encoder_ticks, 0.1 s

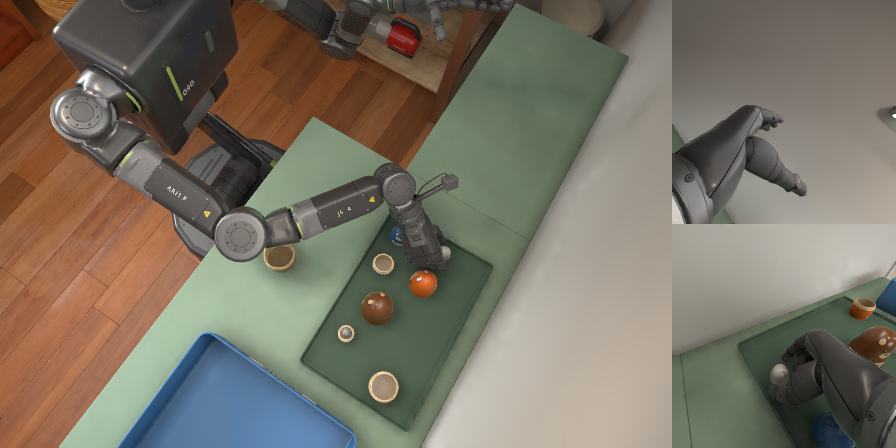R joints 73 7 -71 62 17 -79 121, 701 -38 31, 44 30 -85, 56 -83 0, 26, tips 15 18 125, 15 76 125, 7 43 74, -10 40 66, -21 39 60. L joints 42 21 -8 130 -2 -58 105, 543 212 409, 79 -59 17, -53 -80 -28, 96, tips 15 12 123, 21 -106 124, 4 -106 125, -13 -107 122, -28 -104 102. Torso joints 241. Base. Camera 620 -380 986, -16 28 -95, 87 49 0
2877,2122,1245,2759,2245,1144,3427,26,15,18,125,15,76,125,7,43,74,-10,40,66,-21,39,60,2524,2286,1961,3527,2029,1391,3247,96,15,12,123,21,-106,124,4,-106,125,-13,-107,122,-28,-104,102,241,0,0,2048

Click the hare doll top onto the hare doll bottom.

2877,2123,1245,2759,2245,1144,3427,19,15,23,125,15,71,125,7,43,74,-10,40,66,-21,40,59,2524,2286,1961,3526,2029,1391,3247,96,15,12,123,21,-106,124,4,-106,125,-13,-107,122,-28,-104,102,241,0,0,2048
